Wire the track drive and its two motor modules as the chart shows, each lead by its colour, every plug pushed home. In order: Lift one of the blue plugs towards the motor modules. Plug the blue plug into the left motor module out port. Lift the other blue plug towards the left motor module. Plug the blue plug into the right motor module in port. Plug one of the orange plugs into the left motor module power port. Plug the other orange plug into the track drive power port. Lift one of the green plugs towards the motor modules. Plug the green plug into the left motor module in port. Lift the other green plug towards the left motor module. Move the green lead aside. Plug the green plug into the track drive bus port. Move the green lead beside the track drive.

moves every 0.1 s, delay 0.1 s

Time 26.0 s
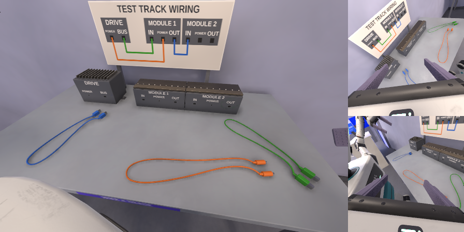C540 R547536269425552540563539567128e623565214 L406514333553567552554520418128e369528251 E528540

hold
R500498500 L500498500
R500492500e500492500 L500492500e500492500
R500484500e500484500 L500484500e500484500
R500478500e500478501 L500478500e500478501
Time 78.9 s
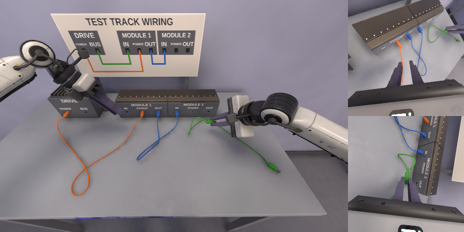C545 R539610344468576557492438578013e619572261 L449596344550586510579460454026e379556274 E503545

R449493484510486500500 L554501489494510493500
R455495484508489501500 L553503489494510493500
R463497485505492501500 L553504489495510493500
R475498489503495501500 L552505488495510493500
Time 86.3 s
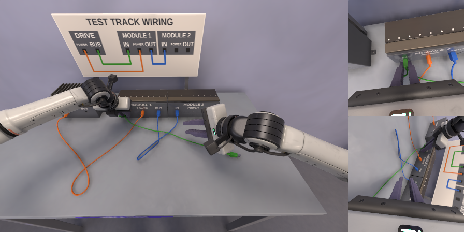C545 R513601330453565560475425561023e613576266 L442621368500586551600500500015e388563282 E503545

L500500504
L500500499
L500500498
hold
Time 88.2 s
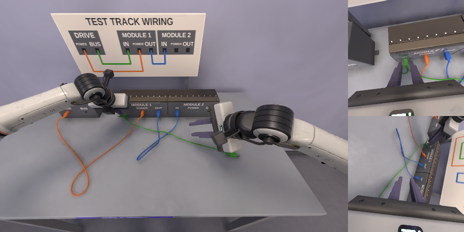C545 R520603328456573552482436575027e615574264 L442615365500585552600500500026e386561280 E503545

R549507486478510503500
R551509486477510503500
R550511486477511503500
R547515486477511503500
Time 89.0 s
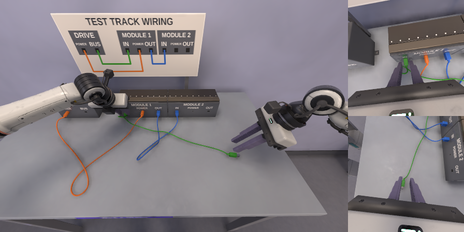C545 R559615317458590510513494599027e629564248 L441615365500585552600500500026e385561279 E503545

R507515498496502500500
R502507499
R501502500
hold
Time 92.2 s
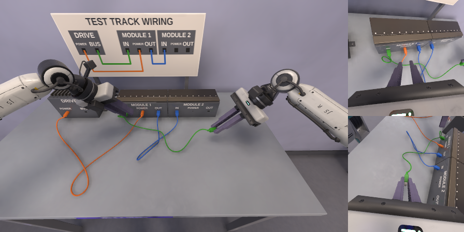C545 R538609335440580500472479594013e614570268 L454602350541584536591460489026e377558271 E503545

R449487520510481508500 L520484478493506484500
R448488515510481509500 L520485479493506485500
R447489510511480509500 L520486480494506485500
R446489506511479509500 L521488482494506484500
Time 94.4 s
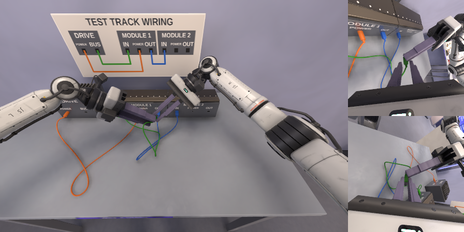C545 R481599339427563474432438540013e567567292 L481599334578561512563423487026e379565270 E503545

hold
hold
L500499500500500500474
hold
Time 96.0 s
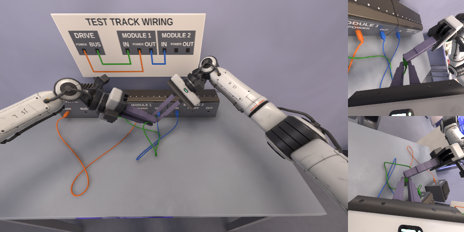C545 R481599339427563474432438540013e568568292 L482599335579561512562423487015e380566270 E503545

hold
hold
R502498501
R506495502
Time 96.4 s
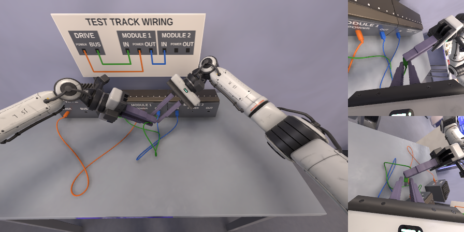C545 R482599339427563474432438540023e567568292 L482599335578561512562423487015e380566270 E503545

R511491504 L495502502501499502500
R515487505 L487504504503498506500
R520486505501500499537 L475507505504497510500
R527487505504501496500 L464511505504496512500
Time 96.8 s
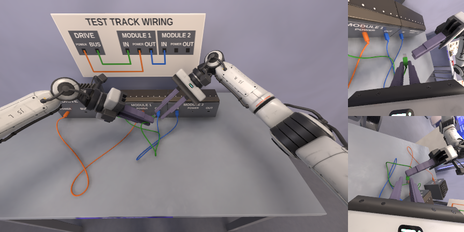C545 R487594341427563474432438540023e569565293 L478600336574565516567427486015e379565269 E503545

R534489504506501493500 L455513507505495513500
R541493502507502492500 L451513507505495513500
R545498500508502491500 L448513506504495513500
R547503498508502490500 L448513506504496513500
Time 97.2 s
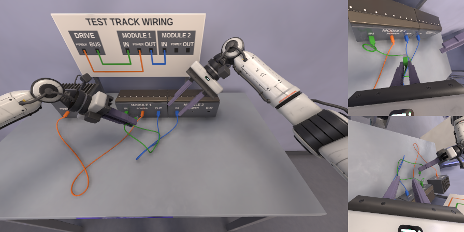C545 R503590342434573483427442536055e581562291 L457606339559576526580442487015e373560263 E503545

R547507495509502489500 L447512507505496513500
R546512493510503488500 L447512507505495512500
R542514493511503488500 L447511507504495512500
R536514493510502489500 L447511508504495513500
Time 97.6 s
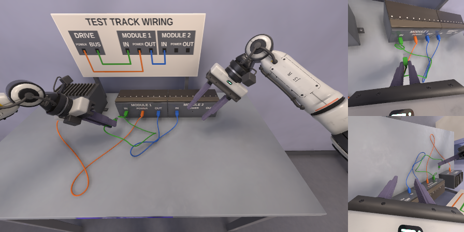C545 R524594340447585498419450531060e597562284 L434611342542584535590459489015e368555254 E503545

R527511495508502491500 L447511510505495514500
R517507497505502493500 L447510511505495514500
R509503498502501496500 L448510513505495514500
L449511517506494515500
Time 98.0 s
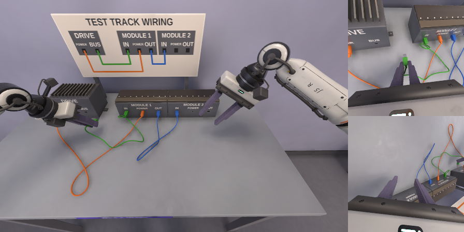C545 R534598338458590509414457529060e607562278 L410616347522587543598479494015e366552249 E503545

L455511520506494514500
L464510522504496511500
L476508520503497508500
L487505515
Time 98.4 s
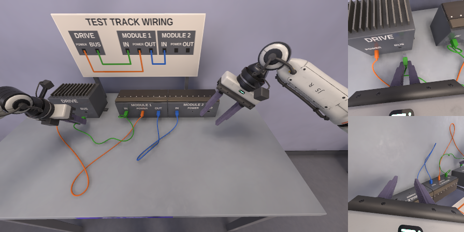C545 R534598338458591509414458529060e608562277 L392621355503586550600497499015e366554250 E503545

L495503510501499502500
R500500500
hold
hold
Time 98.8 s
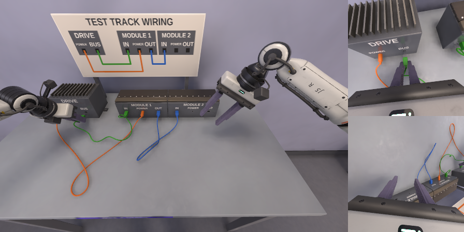C545 R534598338458591508414458529060e607562277 L390622359499586551600500501015e368556253 E503545

hold
hold
L500499503e500496502
L500498507e502498507
L500499508
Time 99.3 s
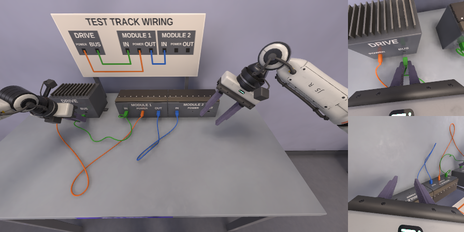C545 R534598338458591509414458529060e607562277 L390621360499586552600500501015e368555253 E503545

L500500507
L500500507
L500500508
L500499510
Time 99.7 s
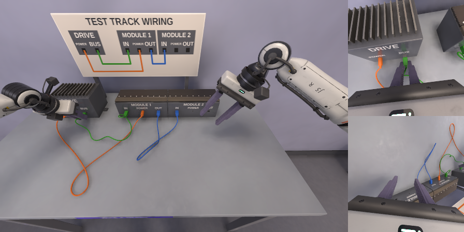C545 R534598338458591509414458529060e607562278 L390621363499586551600500501015e369556256 E503545

L500499512
L500500512
L500500514
hold
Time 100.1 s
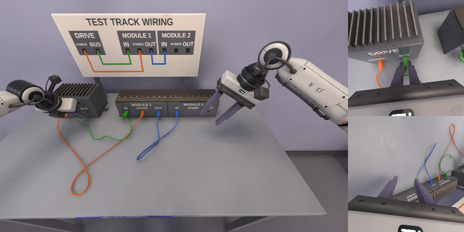C545 R534598338458591509414458529060e607562278 L390621366499587550600500501015e370557260 E503545

L500499508
L500500504
L500500499
L500499498
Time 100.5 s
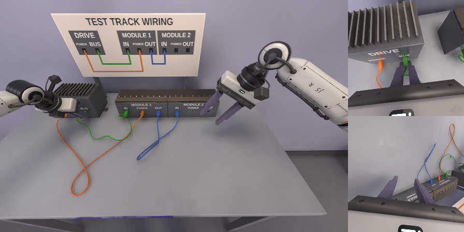C545 R534598338458591509414458529060e607562278 L390621365499586551600500501015e370557259 E503545

hold
L501499499
hold
L501499499500500500511
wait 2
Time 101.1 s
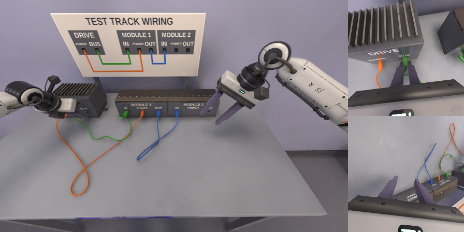C545 R534598338458591508414458529060e608562277 L390621365499586551600500501015e370557258 E503545

hold
hold
hold
L500488496
L500476491500500500534
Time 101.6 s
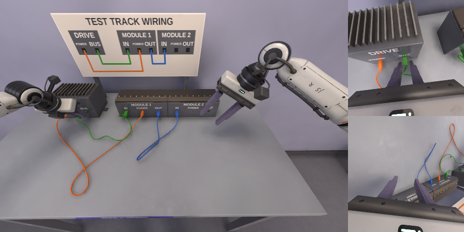C545 R534598338458591508414458529060e607562277 L390621365499586551600500501026e370557258 E503545

L499473480
L500476469
L500476462
L501476460
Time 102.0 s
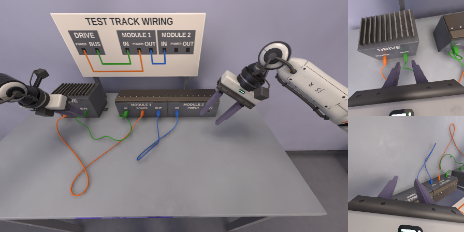C545 R534598338458591508414458529060e607562277 L390610356499586552600500501051e366551250 E503545

L501478462
L501481467
L500487477
L500493487
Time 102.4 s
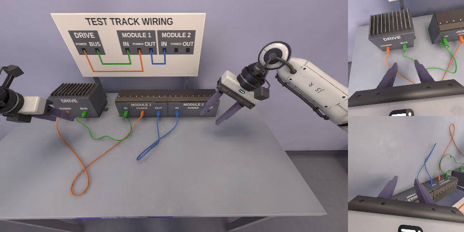C545 R534598338458590508414458529060e607562277 L390600340499585552600501501060e362542236 E503545

L500497495
hold
hold
hold
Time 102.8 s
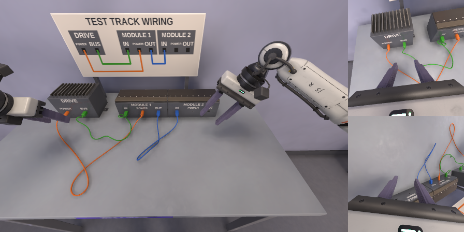C545 R534598338458591508414458529060e607562277 L390598337499586552600500501060e362540232 E503545

hold
hold
hold
hold
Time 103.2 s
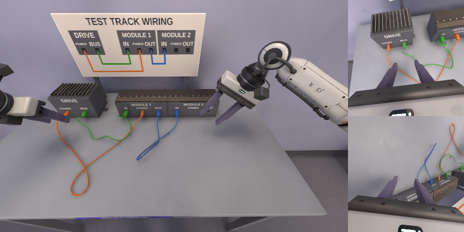C545 R534598338458591508414458529060e607562277 L390598337499586551600500501060e362540232 E503545

hold
hold
hold
hold
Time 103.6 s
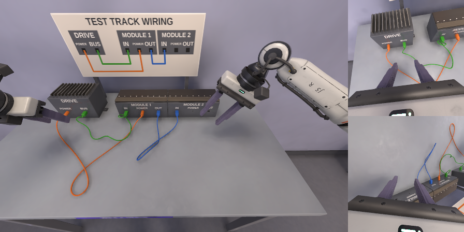C545 R534598338458591508414458529060e607562277 L390598337499586551600500501060e362540232 E503545

done
